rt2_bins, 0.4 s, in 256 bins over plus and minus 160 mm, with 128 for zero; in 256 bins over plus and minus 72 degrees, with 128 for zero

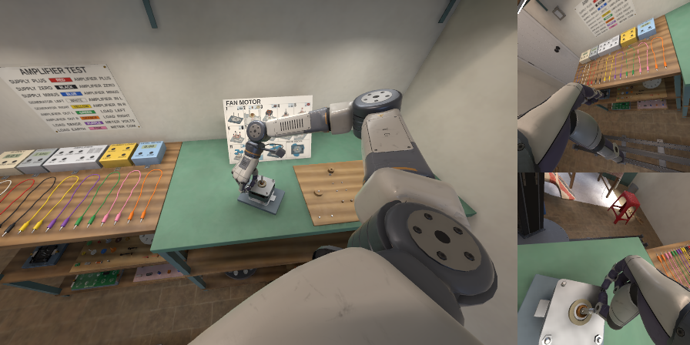R 471 -264 81, -3 -9 -100, -21 97 -8, 0, tips 18 35 106, 19 55 108, 6 44 63, -10 42 56, -22 41 51. L 380 400 386, 0 0 -100, -100 0 0, 96, tips 15 12 123, 21 -106 124, 4 -106 125, -13 -107 122, -28 -104 102. Base. Camera 114 -48 612, 55 -40 -73, -59 -81 0

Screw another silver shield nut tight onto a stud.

0 127 128 129 133 133 202 242 129 125 129 127 131 128 128 128 128 128 128 128 128 128 128 128 128 128 128 128 128 0 128 128 128 128 128 128 128 128 128 128 128 128 128 128 128 128 128 128
